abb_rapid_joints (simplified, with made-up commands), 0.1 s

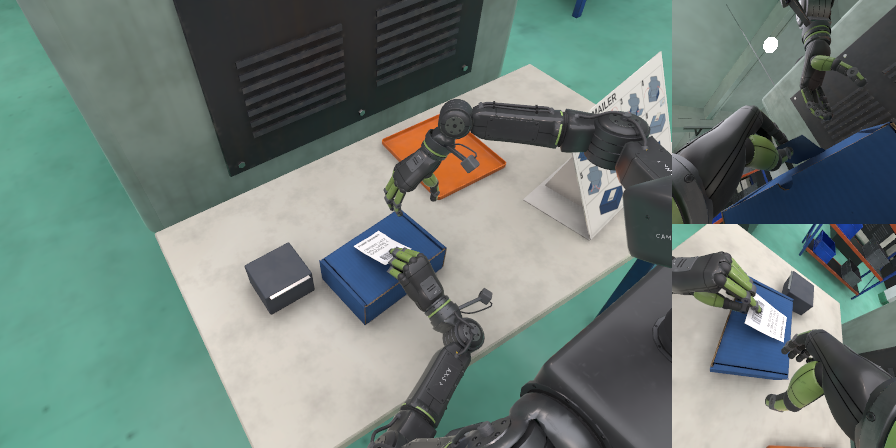R joints 81 33 -83 74 98 -65 -35, 563 -121 148, -4 -13 -99, 31 94 -13, 70, tips 15 4 124, 21 89 125, 4 90 126, -12 90 121, -27 90 109. L joints 23 13 -73 90 -85 -75 100, 498 -5 116, 95 5 -30, -30 -2 -95, 0, tips 15 -41 124, 16 -53 125, 6 -44 66, -10 -41 59, -21 -40 54. Torso joints 444. Base. Camera 36 421 989, 54 -33 -77, -58 -81 -6
T_ROB_R: MoveAbsJ [80.6,32.7,-82.6,73.7,98.0,-65.0,-35.1], v10, fine, tool0;
T_ROB_R: g_MoveTo 70.5;
T_ROB_R: Set_thumb [15.0,3.8,124.3];
T_ROB_R: Set_index [20.9,89.1,125.3];
T_ROB_R: Set_middle [3.9,89.5,125.6];
T_ROB_R: Set_ring [-12.3,90.0,121.2];
T_ROB_R: Set_little [-27.3,90.3,108.8];
T_ROB_L: MoveAbsJ [23.4,12.5,-73.3,90.3,-85.3,-75.4,99.8], v10, fine, tool0;
T_ROB_L: g_MoveTo 0.0;
T_ROB_L: Set_thumb [15.1,-41.1,123.7];
T_ROB_L: Set_index [16.5,-52.7,125.1];
T_ROB_L: Set_middle [6.2,-44.4,66.5];
T_ROB_L: Set_ring [-10.3,-41.0,59.3];
T_ROB_L: Set_little [-21.4,-40.4,53.9];
Set_torso [443.6];
Set_base [0.0,0.0,0.0];

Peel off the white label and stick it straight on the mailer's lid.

T_ROB_R: MoveAbsJ [80.1,32.2,-82.8,73.5,97.5,-64.4,-34.9], v50, fine, tool0;
T_ROB_R: g_MoveTo 70.8;
T_ROB_R: Set_thumb [15.1,3.9,124.3];
T_ROB_R: Set_index [21.5,89.5,125.3];
T_ROB_R: Set_middle [3.9,89.3,125.5];
T_ROB_R: Set_ring [-12.3,90.5,122.0];
T_ROB_R: Set_little [-27.4,91.5,108.8];
T_ROB_L: MoveAbsJ [22.8,12.4,-73.8,88.8,-86.3,-75.8,101.4], v80, fine, tool0;
T_ROB_L: g_MoveTo 0.2;
T_ROB_L: Set_thumb [16.0,-45.8,122.1];
T_ROB_L: Set_index [17.2,-48.1,123.5];
T_ROB_L: Set_ring [-10.5,-41.3,58.9];
T_ROB_L: Set_little [-20.8,-40.3,53.9];
Set_base [0.0,0.1,0.0];
